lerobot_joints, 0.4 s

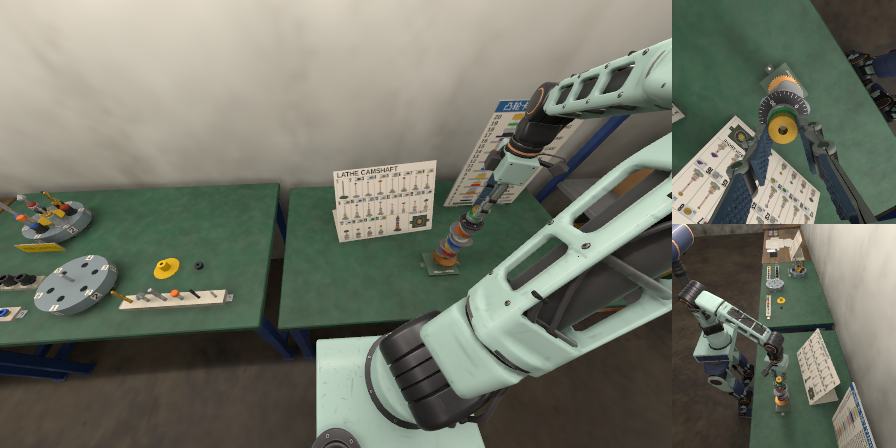R joints 69 27 40 99 -19 61 -91, 409 -304 340, 0 -1 -100, -93 37 0, 32. Torso joints 435. Base. Camera -4 131 806, 62 -4 -78, -6 -100 0
{"j1.pos": 69.1, "j2.pos": 26.6, "j3.pos": 39.6, "j4.pos": 99.1, "j5.pos": -19.3, "j6.pos": 61.0, "j7.pos": -91.2, "grip.pos": 24, "t1.pos": 435.3, "forward.pos": 0.0, "left.pos": 0.0, "turn_left.pos": 0.0}

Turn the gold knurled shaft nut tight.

{"j1.pos": 67.0, "j2.pos": 25.7, "j3.pos": 36.5, "j4.pos": 99.3, "j5.pos": -17.5, "j6.pos": 60.5, "j7.pos": -79.9, "grip.pos": 0, "t1.pos": 435.3, "forward.pos": 0.0, "left.pos": 0.0, "turn_left.pos": 0.0}
